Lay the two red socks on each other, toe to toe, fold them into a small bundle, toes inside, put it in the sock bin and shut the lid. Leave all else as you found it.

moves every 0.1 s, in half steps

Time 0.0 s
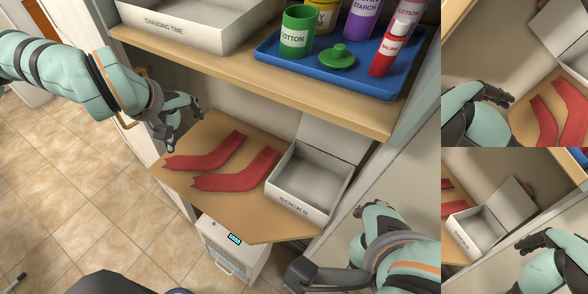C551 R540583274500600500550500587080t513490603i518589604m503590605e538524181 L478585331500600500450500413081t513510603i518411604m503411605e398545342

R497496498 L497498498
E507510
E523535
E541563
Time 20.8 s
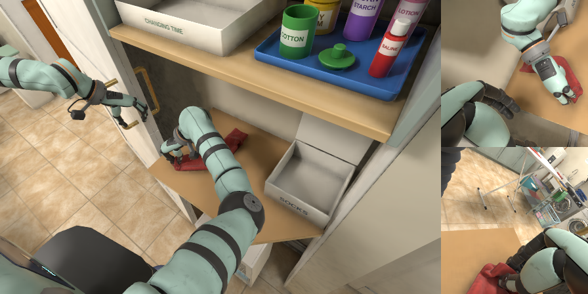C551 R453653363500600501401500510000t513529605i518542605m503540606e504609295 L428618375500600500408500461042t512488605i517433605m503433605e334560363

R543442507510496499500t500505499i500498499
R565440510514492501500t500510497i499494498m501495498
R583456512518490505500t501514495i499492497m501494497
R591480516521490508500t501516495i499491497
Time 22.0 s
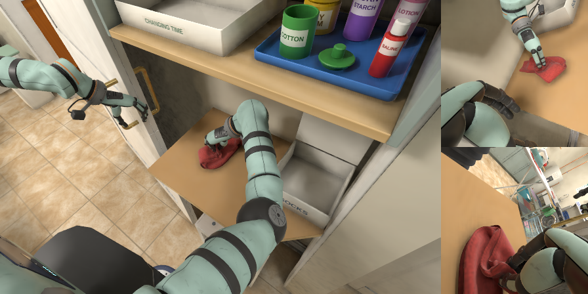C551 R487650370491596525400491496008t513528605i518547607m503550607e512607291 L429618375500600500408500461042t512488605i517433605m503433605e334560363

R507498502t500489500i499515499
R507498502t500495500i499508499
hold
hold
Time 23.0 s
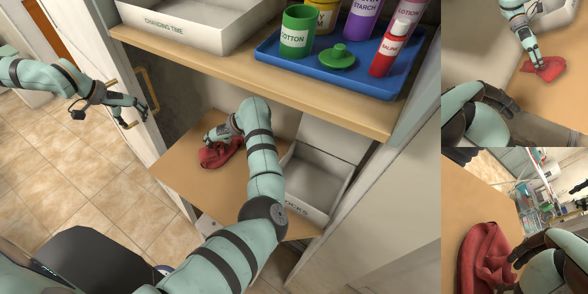C551 R489647372493596526400492503032t513517604i517562606m503562605e513606291 L429618375500600500408500461042t512488605i517433605m503433605e334560363

R502456496500536500500
R496466493500548503500
R493478492501554507500
R491490492502556509500
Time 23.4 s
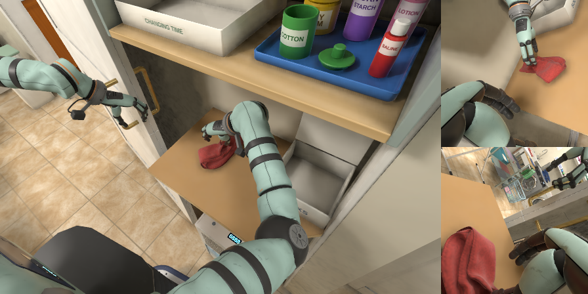C551 R488641371501596527409489539046t513510604i517569606m503569605e520607282 L429618375500600500408500461042t512488605i517433605m503433605e334560363

R491496492502556509500
R491496492501556510500
R489498491501556510500
R488498489502556509500
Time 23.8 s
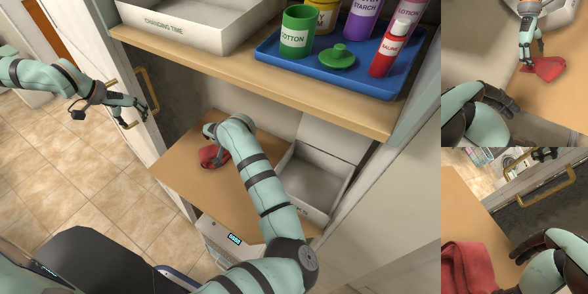C551 R486641369506596527434484573046t513510604i517569606m504569605e523611274 L429618375500600500408500461042t512488605i517433605m503433605e334560363

R488498489502558509500e486534481
R488498489501558510500e472542487
R486498491501558510500e463544495
R488498492501558507500
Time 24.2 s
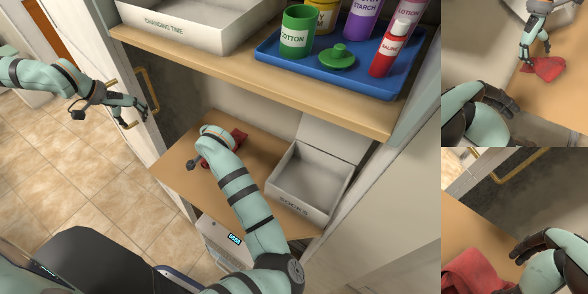C551 R484641367510597524473479594046t513510604i517569606m504569605e518619271 L429618375500600500408500461042t512488605i517433605m503433605e334560363

R488498492501558507500
R489498491501558507500
R489500491501558507500
R489500491501558507500
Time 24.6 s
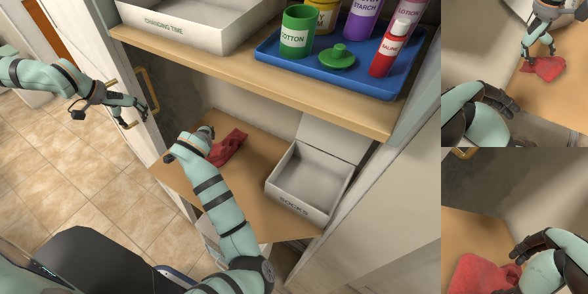C551 R482641366513597520517478596046t513510604i517569606m504569605e506629272 L429618375500600500408500461042t512488605i517433605m503433605e334560363

R489500491499560508500
R488500492498560507500e426522528
R486500491498558507500e446504532
R489498491500556506500e450500531
